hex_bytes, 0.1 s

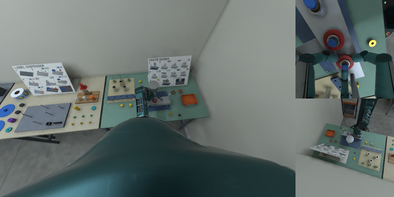R 4 787 412, 0 100 0, -73 0 -69, 38, tips 0 -27 136, 24 14 135, -24 14 135. Base. Camera 873, 0 87 49, 100 0 0

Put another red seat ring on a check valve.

7FF800809800800800D77800800800800800800800800800800800800
